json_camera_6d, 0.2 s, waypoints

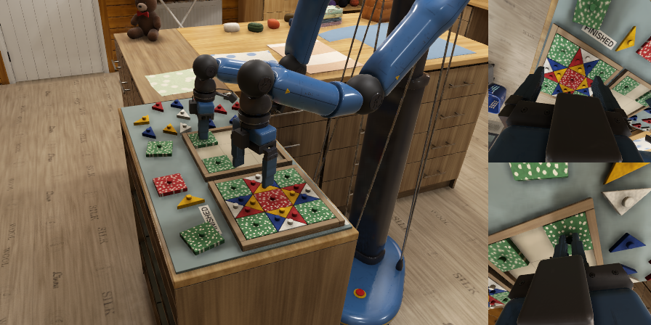R -132 -92 1419, -8 85 52, -22 -52 82, 12. L 20 18 1010, -2 84 54, -63 -43 65, 94. Base. Camera 1610, 2 -84 -54
{"right": {"position": [-0.132, -0.092, 1.419], "rotation": [-0.972, 0.047, -0.230, -0.220, -0.522, 0.824], "gripper": 0.012}, "left": {"position": [0.020, 0.018, 1.010], "rotation": [-0.775, 0.329, -0.539, -0.631, -0.425, 0.649], "gripper": 0.094}, "base": [0.000, 0.000, 0.000]}

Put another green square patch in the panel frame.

{"right": {"position": [-0.132, -0.091, 1.419], "rotation": [-0.972, 0.047, -0.230, -0.220, -0.522, 0.824], "gripper": 0.023}, "left": {"position": [0.019, 0.018, 1.010], "rotation": [-0.775, 0.328, -0.539, -0.631, -0.425, 0.649], "gripper": 0.094}, "base": [0.000, 0.000, 0.000]}
